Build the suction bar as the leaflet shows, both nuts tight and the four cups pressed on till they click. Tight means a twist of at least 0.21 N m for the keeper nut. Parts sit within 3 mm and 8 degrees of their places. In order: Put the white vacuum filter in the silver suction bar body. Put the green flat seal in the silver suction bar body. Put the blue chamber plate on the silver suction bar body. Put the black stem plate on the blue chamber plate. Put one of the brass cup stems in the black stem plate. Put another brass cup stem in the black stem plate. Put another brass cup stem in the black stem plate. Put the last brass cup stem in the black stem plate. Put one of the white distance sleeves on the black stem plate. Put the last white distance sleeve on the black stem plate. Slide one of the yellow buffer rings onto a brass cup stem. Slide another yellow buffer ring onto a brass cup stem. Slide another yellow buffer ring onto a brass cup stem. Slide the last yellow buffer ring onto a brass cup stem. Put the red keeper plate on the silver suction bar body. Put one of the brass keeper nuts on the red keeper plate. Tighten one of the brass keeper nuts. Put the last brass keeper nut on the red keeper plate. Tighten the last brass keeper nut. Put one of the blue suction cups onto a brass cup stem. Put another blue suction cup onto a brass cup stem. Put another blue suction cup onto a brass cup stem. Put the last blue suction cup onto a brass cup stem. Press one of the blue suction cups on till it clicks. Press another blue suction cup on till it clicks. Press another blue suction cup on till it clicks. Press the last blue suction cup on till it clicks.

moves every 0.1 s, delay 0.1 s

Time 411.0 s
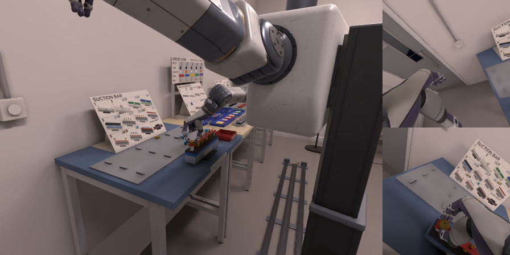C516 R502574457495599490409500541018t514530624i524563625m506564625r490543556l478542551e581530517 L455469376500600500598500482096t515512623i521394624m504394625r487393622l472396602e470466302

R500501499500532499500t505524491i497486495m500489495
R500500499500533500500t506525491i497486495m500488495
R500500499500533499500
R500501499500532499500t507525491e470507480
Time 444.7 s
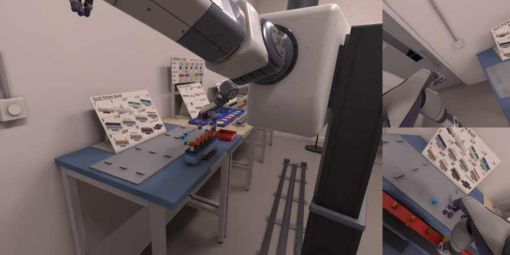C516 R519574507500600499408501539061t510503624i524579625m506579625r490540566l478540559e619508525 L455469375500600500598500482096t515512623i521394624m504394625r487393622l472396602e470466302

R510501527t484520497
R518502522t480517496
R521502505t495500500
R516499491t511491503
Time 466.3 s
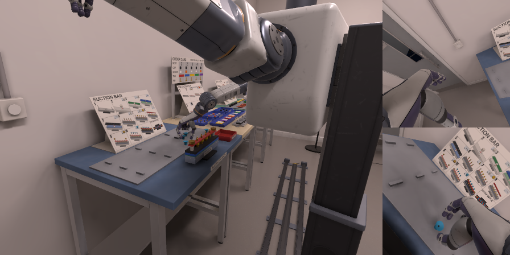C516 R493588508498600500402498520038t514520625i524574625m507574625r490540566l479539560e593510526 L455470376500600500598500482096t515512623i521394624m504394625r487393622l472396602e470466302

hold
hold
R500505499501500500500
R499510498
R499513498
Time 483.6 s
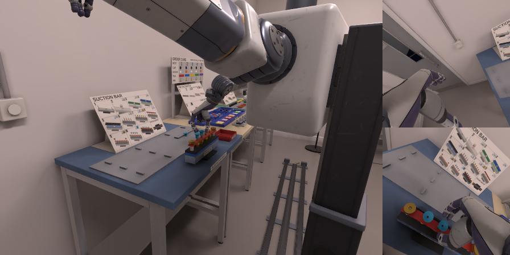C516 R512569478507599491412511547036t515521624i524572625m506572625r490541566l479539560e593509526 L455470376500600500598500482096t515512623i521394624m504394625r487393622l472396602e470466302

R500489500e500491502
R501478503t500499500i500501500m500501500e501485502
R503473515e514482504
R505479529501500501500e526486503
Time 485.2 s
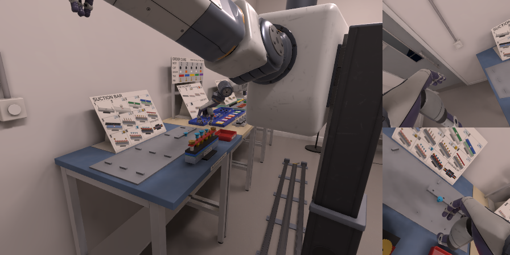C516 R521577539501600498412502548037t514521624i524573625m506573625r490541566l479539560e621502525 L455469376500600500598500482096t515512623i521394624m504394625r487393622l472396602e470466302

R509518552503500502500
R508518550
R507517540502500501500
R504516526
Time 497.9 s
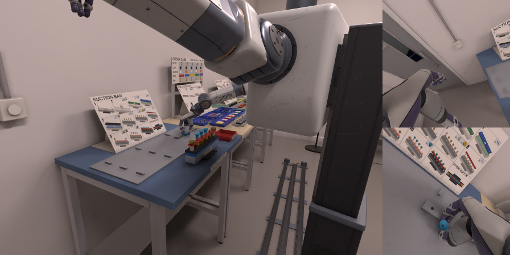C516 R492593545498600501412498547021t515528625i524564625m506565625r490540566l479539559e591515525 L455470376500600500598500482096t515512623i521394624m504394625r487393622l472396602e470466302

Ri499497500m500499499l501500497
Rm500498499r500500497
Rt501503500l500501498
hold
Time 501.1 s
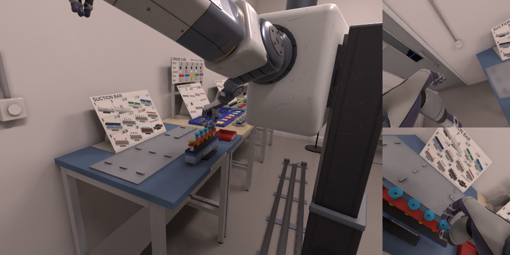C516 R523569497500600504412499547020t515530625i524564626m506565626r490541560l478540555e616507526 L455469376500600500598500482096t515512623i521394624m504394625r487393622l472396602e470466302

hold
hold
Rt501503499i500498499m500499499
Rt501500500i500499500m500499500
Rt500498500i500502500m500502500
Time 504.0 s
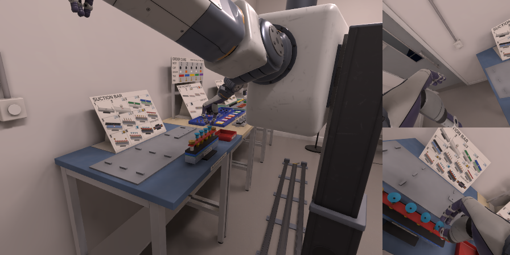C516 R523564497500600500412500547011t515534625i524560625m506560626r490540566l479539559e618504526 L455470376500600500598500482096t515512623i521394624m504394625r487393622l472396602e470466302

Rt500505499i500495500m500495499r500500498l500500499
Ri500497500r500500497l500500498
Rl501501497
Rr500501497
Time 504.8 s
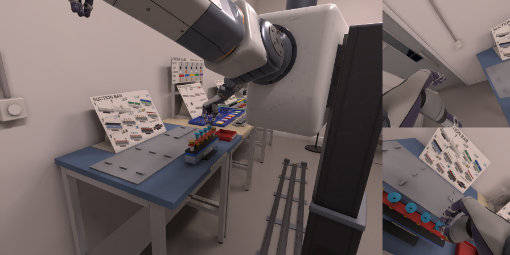C516 R523564497500600500412500547004t515538624i524556625m506557625r490540564l478539558e618504526 L455470376500600500598500482096t515512623i521394624m504394625r487393622l472396602e470466302

Rt500502500i500499500r500500499l501500500
Rt500499500i500500501r500500502l500500502
Rt500501500i500499500m500499500r500500499l500500499
Rt499498501i500501500m500500501r500500502l500500501
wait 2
R500505500
R501509499m500500499
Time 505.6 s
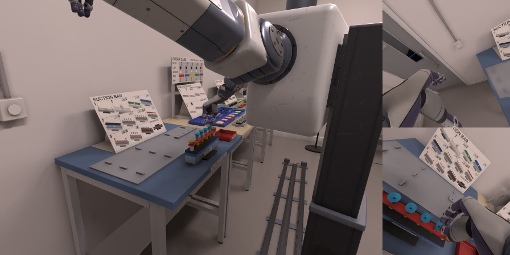C516 R523564497500600500412500547004t515537624i523556625m506556626r490541566l479539559e618504526 L455470376500600500598500482096t515512623i521394624m504394625r487393622l472396602e470466302

R501511499
R500508500
R500507501
R501509500
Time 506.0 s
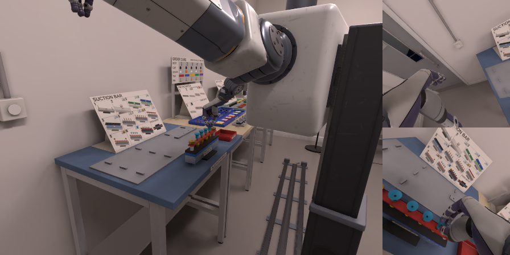C516 R523567497500600500412500547003t515537625i523556625m506556625r490541566l479539559e618506525 L455469376500600500598500482096t515512623i521394624m504394625r487393622l472396602e470466302

R501509500m500501501
Rt501500500
Ri501502501
Rm500502502
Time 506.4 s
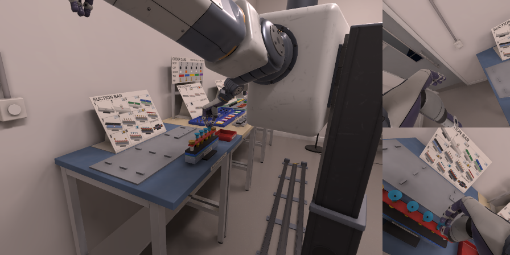C516 R523567497499600501412499547003t514537625i523555625m506555624r490541566l479539559e618506525 L455469375500600500598500482096t515512623i521394624m504394625r487393622l472396602e470466302

hold
R501503500
R501492499i501503502m500503502
R496487491i501503502e490493503
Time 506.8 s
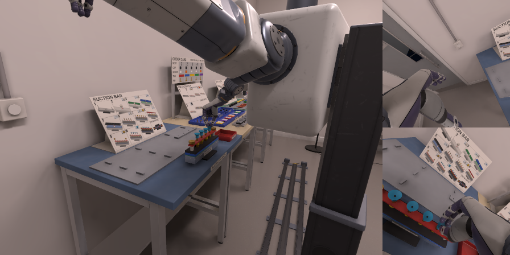C516 R523567497500600500412500547003t515537625i524556625m506556625r490541566l479539559e618506525 L455470375500600500598500482096t515512623i521394624m504394625r487393622l472396602e470466302

R487488478i500501500
R484497472i499499499m500499499
R487505477
R494509488i500499499
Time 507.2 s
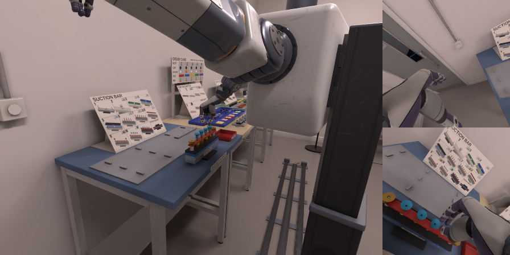C516 R519564489500600500412500547005t515537625i524557626m506557626r490541566l479539559e610506527 L455469376500600500598500482096t515512623i521394624m504394625r487393622l472396602e470466302

R498510496
R501510500
R501510501
R501510500i500501501
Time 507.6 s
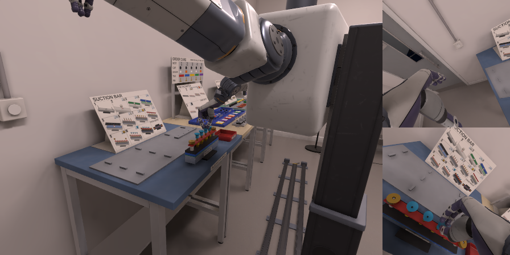C516 R518567487499600500412499547003t515537625i524555625m506556625r490541566l479539559e606509526 L455469376500600500598500482096t515512623i521394624m504394625r487393622l472396602e470466302

hold
Rt499500500
Ri500502501
hold
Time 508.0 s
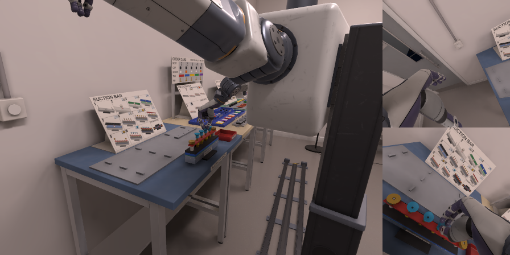C516 R517567487499600501412499547003t515537625i523555625m506556625r490541566l479539559e606509526 L455470375500600500598500482096t515512623i521394624m504394625r487393622l472396602e470466302

R502507500i500503501m501502501
R502498500i501503501
R500488497i501503501
R491486486
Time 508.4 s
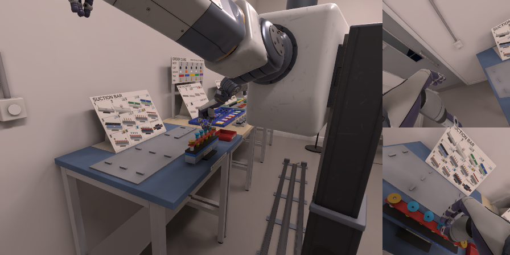C516 R518566487500600500412500547005t515537624i524557626m507557626r490541566l479539559e606509526 L455470375500600500598500482096t515512623i521394624m504394625r487393622l472396602e470466302

R484491473i500499500m500499500e463503500
R485502474e466506499
R490508484m499499500e478506498
R496511494
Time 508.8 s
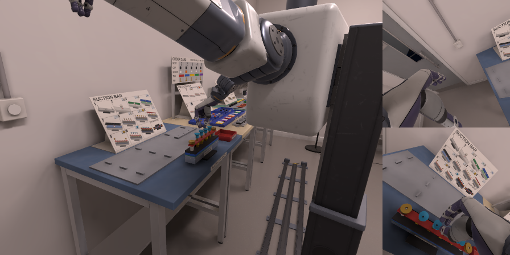C516 R513564478500600500412500547004t515537624i524557626m507556626r490541566l479539559e595510526 L455469375500600500598500482096t515512623i521394624m504394625r487393622l472396602e470466302

R500511499
R501510500
R501510500t501500500
hold
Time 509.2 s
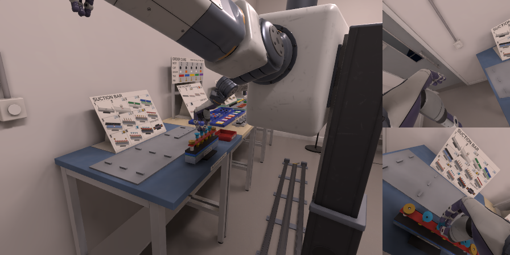C516 R512567478499600500412499547004t514536625i524556626m506555625r490541566l479539559e593512526 L456469376500600500598500482096t515512623i521394624m504394625r487393622l472396602e470466302

Rm501502501
Rt501502499i500501499
hold
Rm500503502
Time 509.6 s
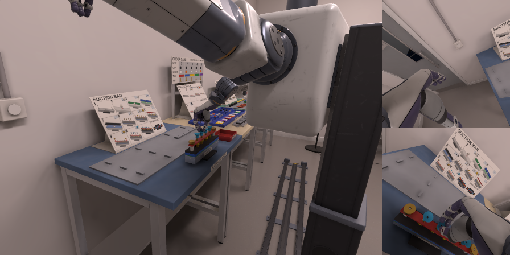C516 R512567477499600501412499547004t515536624i524556625m506555624r490541566l479539559e593512525 L455469375500600500598500482096t515512623i521394624m504394625r487393622l472396602e470466302

Rt501502500
Rt501503499m500502501r500500499
R501502500t501504499m500501501r500500497l500500498
R500491499
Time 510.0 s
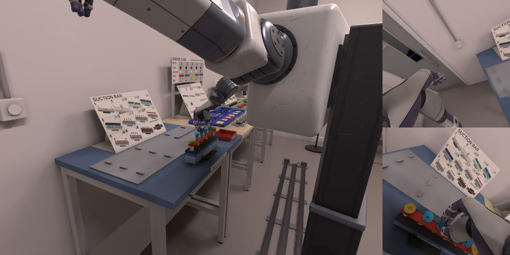C516 R512567477499600501412499547004t514537624i524557625m506555624r490541566l479539559e593512525 L455469375500600500598500482096t515512623i521394624m504394625r487393622l472396602e470466302

R495485491r500500497l500500497
R487487477r500500497
R485497471m500499500r500501498l501501498e463505493
R489505478r500501498
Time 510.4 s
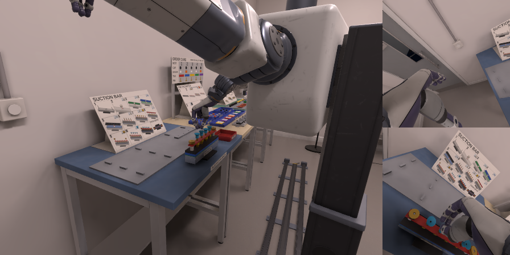C516 R510563472500600500412500547001t515540623i524557625m506556625r490541562l478540556e588512525 L455469376500600500598500482096t515512623i521394624m504394625r487393622l472396602e470466302

R494506491i499499500
hold
Ri500499500
Rt500497501m500501500r500499505l500499504
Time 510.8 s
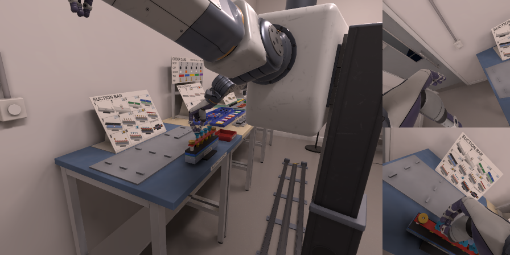C516 R508565468500600500412500548001t515540623i523556625m506555625r490541561l479541555e580514523 L455469376500600500598500482096t515512623i521394624m504394625r487393622l472396602e470466302

hold
Ri500500501l500499503
R499501500
R498503500l500500501
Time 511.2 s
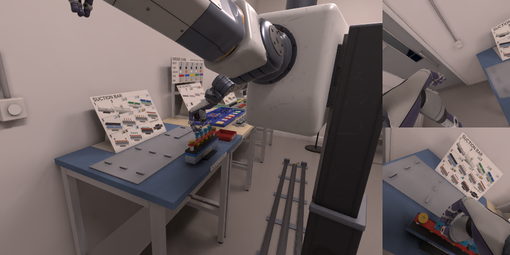C516 R508565468500600500412500547003t515538624i524556625m506556625r490540565l479539559e580514523 L455470376500600500598500482096t515512623i521394624m504394625r487393622l472396602e470466302

R498506499
R499508499
R500508500
R501509500
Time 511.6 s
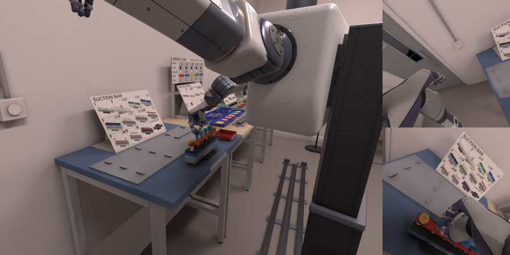C516 R507567467500600500412500547004t515537624i523556626m506556625r490540566l479539560e580515522 L455469376500600500598500482096t515512623i521394624m504394625r487393622l472396602e470466302

R501510501
Ri501502500
Rm500501501
hold
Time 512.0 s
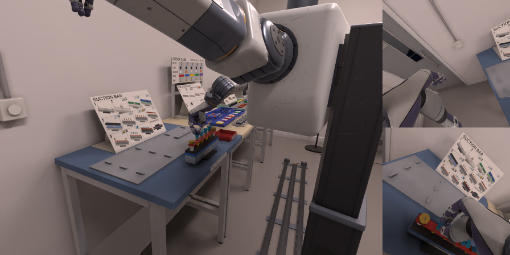C516 R507567467499600500412499547004t515537624i524555625m506556625r490540566l479539560e580515522 L456469375500600500598500482096t515512623i521394624m504394625r487393622l472396602e470466302

hold
hold
R500499501m500501501
R500488501t500500501
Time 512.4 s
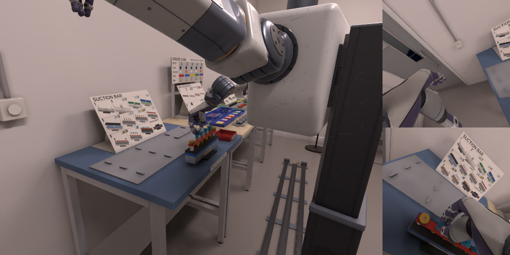C516 R507567467500600500412500547004t515537624i524556625m506556625r490540566l479539560e580515522 L456469375500600500598500482096t515512623i521394624m504394625r487393622l472396602e470466302

R500471502
R503458505t500494500i500506500m500506500e501475505
R508454511t500482500i499517500m500517500e511471508
R511456518e521471509
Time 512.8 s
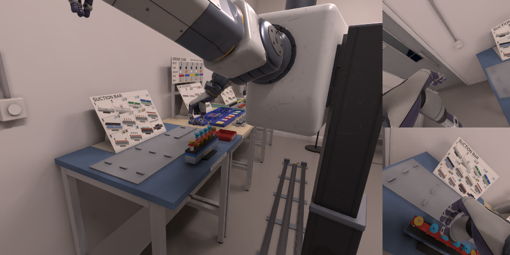C516 R508555469500600500412500547011t515534625i524560625m506560626r490540566l479539560e580510524 L455469376500600500598500482096t515512623i521394624m504394625r487393622l472396602e470466302

R513459522e528473509
R513462524
R511469520
R508476515
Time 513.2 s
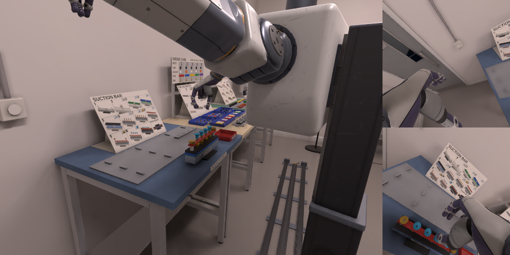C516 R513539478500600500412500547039t515519625i523574625m506574626r490540566l479539560e590499527 L455470376500600500598500482096t515512623i521394624m504394625r487393622l472396602e470466302

R505487508
hold
hold
hold
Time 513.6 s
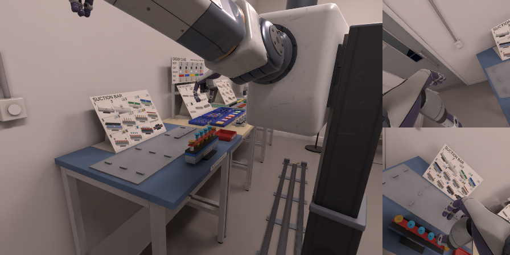C516 R514534481500600500412500547040t515519625i523574625m506574626r490540566l479539560e595496528 L455469376500600500598500482096t515512623i521394624m504394625r487393622l472396602e470466302

hold
R500500500
hold
hold
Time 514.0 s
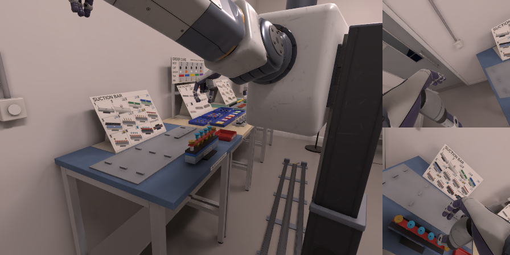C516 R514534481500600500412500547040t515519625i523574625m506574626r490540566l479539560e595496528 L455469376500600500598500482096t515512623i521394624m504394625r487393622l472396602e470466302

hold
hold
hold
hold
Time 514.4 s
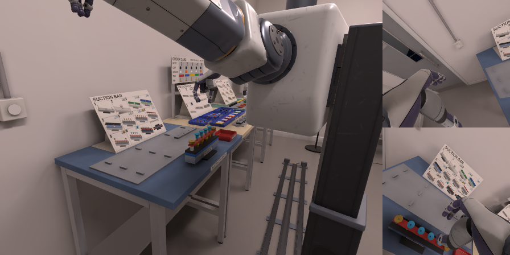C516 R514534481500600500412500547040t515519625i523574625m506574626r490540566l479539560e595496528 L455469376500600500598500482096t515512623i521394624m504394625r487393622l472396602e470466302

done
